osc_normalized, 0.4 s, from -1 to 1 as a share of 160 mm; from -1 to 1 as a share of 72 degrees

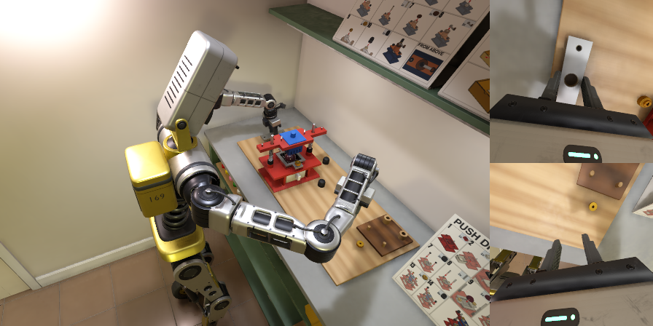R 512 -280 184, 0 0 -100, 50 -86 0, 40. L 600 396 34, 21 1 -98, 2 -100 0, 39. Base. Camera -76 -742 987, 30 68 -66, 91 -41 0

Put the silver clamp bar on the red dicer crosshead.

[0.000, 0.000, 0.000, 0.000, 0.000, 0.000, 0.27, -0.013, -0.056, 0.547, 0.000, 0.000, 0.000, 1.00, 0.000, 0.000, 0.000]
